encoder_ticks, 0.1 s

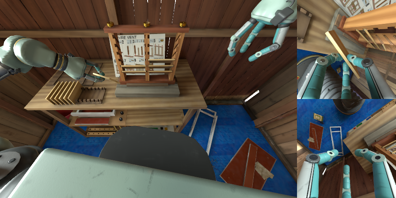R joints 131 39 -107 85 -106 129 143, 486 -258 385, 0 -1 -100, 82 58 -1, 49, tips 0 -33 147, 28 16 147, -28 16 147. L joints 64 83 -52 123 -102 70 -1, 454 319 228, 49 -46 -74, 76 -19 62, 12, tips 0 10 148, 13 -9 146, -14 -9 147. Torso joints 294. Base. Camera 98 13 561, 60 10 -79, 16 -99 0
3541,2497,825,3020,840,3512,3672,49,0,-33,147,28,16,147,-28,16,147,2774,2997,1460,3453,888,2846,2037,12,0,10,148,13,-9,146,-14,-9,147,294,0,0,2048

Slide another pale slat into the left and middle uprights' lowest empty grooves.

3541,2497,826,3020,840,3512,3673,49,0,-33,147,29,15,147,-28,15,147,2840,2969,1450,3517,773,2919,1877,0,0,-1,143,12,-2,144,-12,-2,145,294,0,0,2048
